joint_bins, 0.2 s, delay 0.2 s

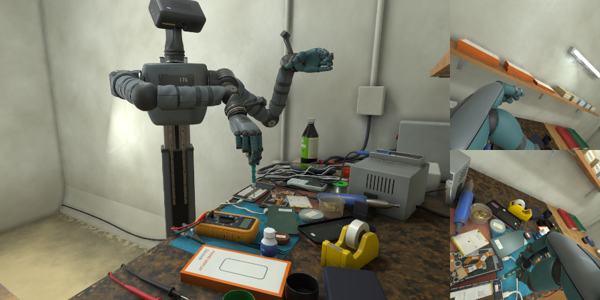R joints 81 -15 -91 88 38 -92 93, 392 197 130, 12 3 -99, 98 15 12, 1, tips 15 38 124, 25 56 126, 6 53 125, -10 43 56, -22 42 51. L joints -28 48 87 132 88 -64 70, 322 388 411, 79 -56 -24, -61 -76 -23, 96, tips 15 12 123, 21 -106 124, 4 -106 125, -13 -107 122, -28 -104 102. Torso joints 688. Camera 1174 -46 342, -96 20 -22, 20 98 -1

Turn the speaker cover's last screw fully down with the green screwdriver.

129 150 130 128 158 185 51 0 128 130 128 128 128 128 128 128 128 128 128 128 128 128 128 128 128 128 127 129 128 127 255 128 128 128 128 128 128 128 128 128 128 128 128 128 128 128 128
